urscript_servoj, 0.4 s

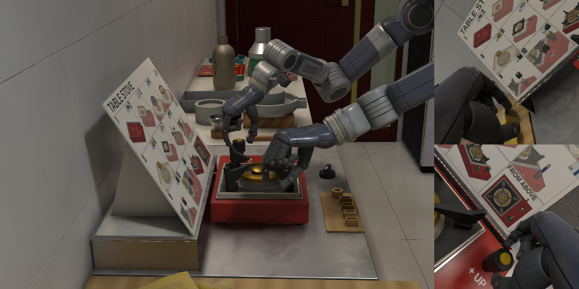R joints 5 51 -53 82 21 -80 32, 562 36 116, 1 0 -100, 94 33 1, 26, tips 14 18 124, 15 76 125, 6 43 71, -10 41 61, -22 40 55. L joints 90 102 -123 118 -10 -31 100, 474 398 163, 43 21 -88, -90 4 -43, 10, tips 15 -29 125, 15 -65 126, 7 -44 74, -10 -40 66, -22 -39 59. Torso joints 554. Base. Camera 486 1432 605, 9 -94 -34, -100 -8 -3
servoj([0.0805, 0.8905, -0.9193, 1.4280, 0.3689, -1.3990, 0.5523]) # right
rq_move(186) # right
set_thumb([0.014, 0.018, 0.124]) # right
set_index([0.015, 0.076, 0.125]) # right
set_middle([0.006, 0.043, 0.071]) # right
set_ring([-0.010, 0.041, 0.061]) # right
set_little([-0.022, 0.040, 0.055]) # right
servoj([1.5672, 1.7797, -2.1382, 2.0608, -0.1744, -0.5459, 1.7539]) # left
rq_move(228) # left
set_thumb([0.015, -0.029, 0.125]) # left
set_index([0.015, -0.065, 0.126]) # left
set_middle([0.007, -0.044, 0.074]) # left
set_ring([-0.010, -0.040, 0.066]) # left
set_little([-0.022, -0.039, 0.059]) # left
set_torso([0.554])
set_base([0.000, 0.000, 0.0000])

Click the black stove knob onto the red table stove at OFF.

servoj([0.2079, 0.7992, -0.9424, 1.6685, 0.2263, -1.4439, 0.6165]) # right
rq_move(185) # right
set_thumb([0.015, 0.018, 0.125]) # right
set_index([0.015, 0.075, 0.125]) # right
set_middle([0.006, 0.044, 0.074]) # right
set_ring([-0.010, 0.041, 0.064]) # right
set_little([-0.021, 0.038, 0.058]) # right
servoj([1.5724, 1.7881, -2.1769, 2.2722, -0.0965, -0.6748, 1.6563]) # left
rq_move(226) # left
set_middle([0.006, -0.044, 0.074]) # left
set_little([-0.021, -0.039, 0.059]) # left
set_base([0.000, 0.000, -0.0002])
